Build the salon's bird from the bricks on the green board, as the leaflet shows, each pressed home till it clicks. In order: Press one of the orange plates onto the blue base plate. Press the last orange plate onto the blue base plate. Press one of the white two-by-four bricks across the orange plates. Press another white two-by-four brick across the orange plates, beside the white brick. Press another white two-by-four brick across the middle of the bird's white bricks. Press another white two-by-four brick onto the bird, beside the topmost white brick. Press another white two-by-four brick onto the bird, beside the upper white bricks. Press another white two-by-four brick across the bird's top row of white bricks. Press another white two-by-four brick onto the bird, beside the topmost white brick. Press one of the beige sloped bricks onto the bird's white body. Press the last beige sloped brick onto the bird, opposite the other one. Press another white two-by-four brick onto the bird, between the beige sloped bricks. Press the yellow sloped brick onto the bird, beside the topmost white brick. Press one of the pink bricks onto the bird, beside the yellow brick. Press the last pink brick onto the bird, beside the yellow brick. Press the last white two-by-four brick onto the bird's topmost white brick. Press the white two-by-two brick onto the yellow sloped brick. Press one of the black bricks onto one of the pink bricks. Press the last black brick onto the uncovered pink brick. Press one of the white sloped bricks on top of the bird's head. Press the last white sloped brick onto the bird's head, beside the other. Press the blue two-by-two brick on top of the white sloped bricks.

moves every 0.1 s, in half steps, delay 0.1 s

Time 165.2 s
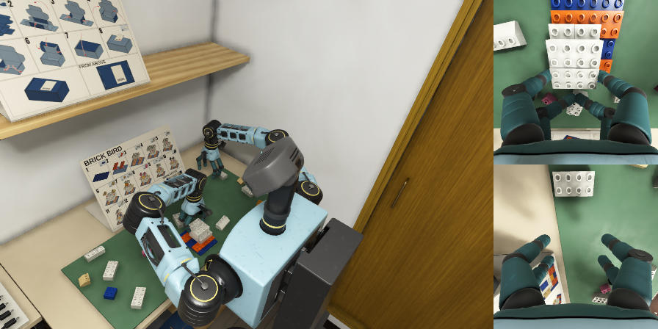C536 R489731545500600500577500436072t518456631i519544631m481544631r481456631e554661506 L480739469500600501438501422056t518535630i519462631m481494624r481505624e455660400

L501512497
L501512497
hold
L501506497
L501502497
L501500497
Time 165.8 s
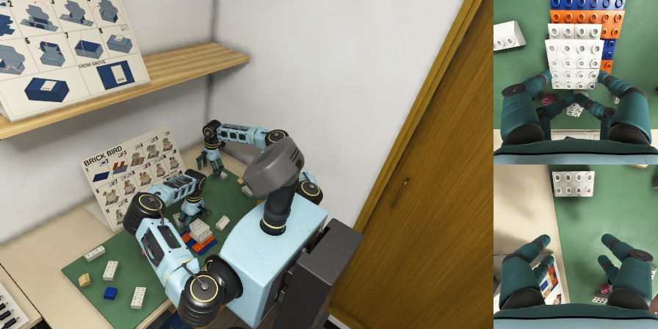C536 R489731545501600500577500436072t518456631i519544631m481544631r481456631e554661506 L480739469500600501438501422056t518535630i519462631m481494624r481505624e455660400

hold
hold
R504502499 L501500497t500480496i500533492m500507497r500493497
R508506504 L501498497t500493499i500512499m500502499r500498499
R515512514 Lt500501500i500499500m500499500r500501500
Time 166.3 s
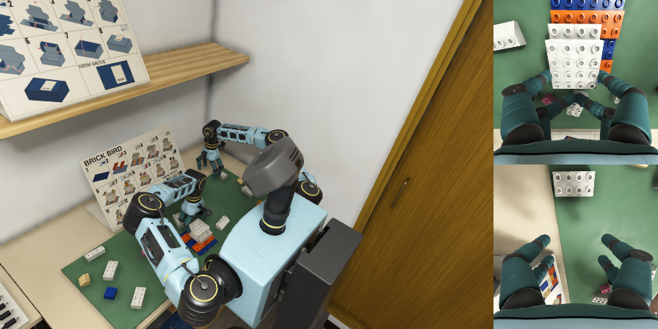C536 R489731545500600500577500436072t518456631i519544631m481544631r481456631e554662506 L480739469500600501438501422057t518535630i519462631m481494624r481506624e455660400

R523516524 L501496497t500503500i500497500m500497500r500503500
R526516527 L501488497t500504500i500495500m500495500r500504500
R525514523 L501478496t500513501i500487500m500472506r500528506
R518512515 L499466496i500491500m500470506r500531506
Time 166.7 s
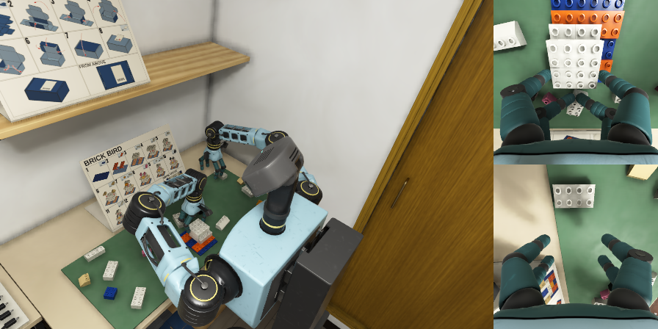C536 R493734549500600500577499436072t518456631i519544631m481544631r481456631e555664507 L480738469500600501438501422066t518540630i519457631m481489625r481510625e455659399

R511510507 L495458493500502500500t500492501i500507500m500486505r500514505e497476492
Re495502498 L482460485500508500500t500488500
L466466474500516500500i500511500
R501498497 L443478458500526500500t500490499i500511499
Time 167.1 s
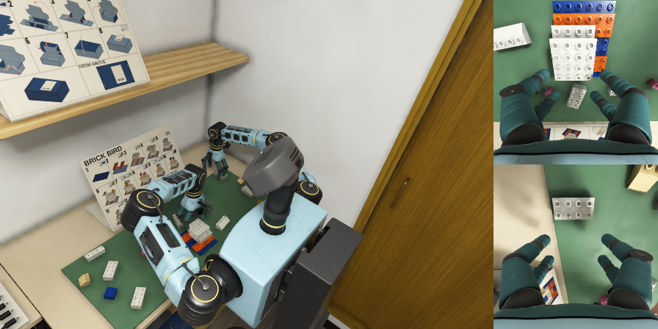C536 R494736551500600500577500436072t518456631i519544631m481544631r481456631e555664507 L478731468500600501436501423061t518537631i519459631m481470631r481530631e453655396

L423486444499534498500t500495500i500511500m500501500
L409494434497540499500t500495500i500505500
L404502430498542501500t500497500i500505500e448500429
L408506430498542501500t500495499i500505499m500507499r500493499e456502433
